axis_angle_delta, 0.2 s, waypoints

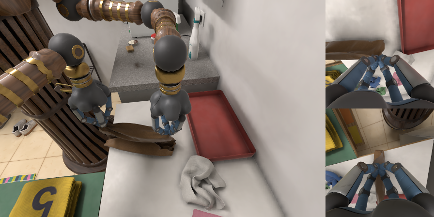R 464 -191 962, 1 -7 -100, 59 81 -5, 0, tips 0 -10 178, 11 2 179, -2 6 179, -12 -3 177. L 732 -145 963, 1 -7 -100, 59 81 -5, 5, tips 0 9 180, 7 -3 180, 1 -15 177, -7 -3 180. Base. Camera 834 -444 1419, -26 62 -74, 94 33 -5

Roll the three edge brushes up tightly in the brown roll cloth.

right position: 0.3 -1.5 0.0; rotation: -0.96 -0.07 -0.27 0.1; thumb: 0.0 2.0 -1.3; index: -3.0 -0.2 -2.2; middle: 0.2 -2.9 -2.2; ring: 2.5 0.3 -1.7
left position: 0.2 -1.6 0.0; rotation: -0.44 -0.90 -0.01 0.2; gripper: 0.0; thumb: 0.0 -2.3 -1.6; index: -3.1 0.4 -2.3; middle: -0.1 2.4 -1.7; ring: 3.2 0.3 -2.3
base: 0.0 0.0 0.0
